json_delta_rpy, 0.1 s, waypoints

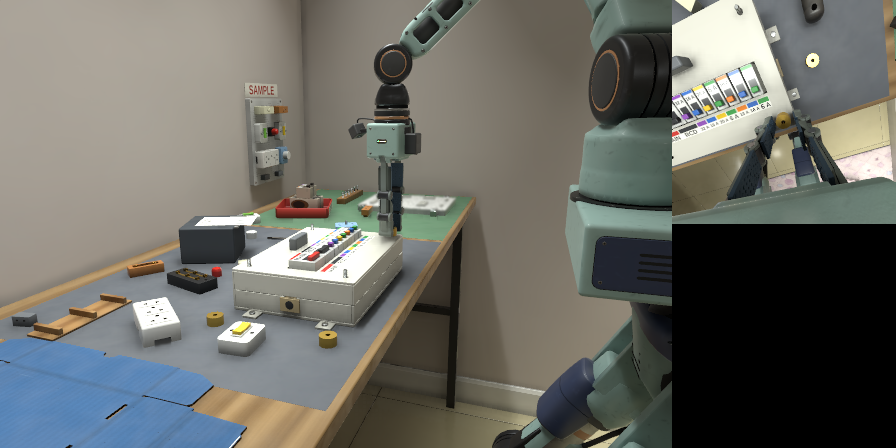R 393 -163 875, 0 1 -100, -10 -99 -1, 34. Base. Camera 157 722 1093, 35 -91 -23, -93 -36 -2

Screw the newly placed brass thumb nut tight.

{"arm": {"position": {"x": -0.3, "y": 0.7, "z": -0.6}, "rotation": {"roll": 0.0, "pitch": -0.5, "yaw": 13.0}, "grip": 0.09}, "base": {"forward": 0.4, "left": -0.4, "turn_left": 0.0}}
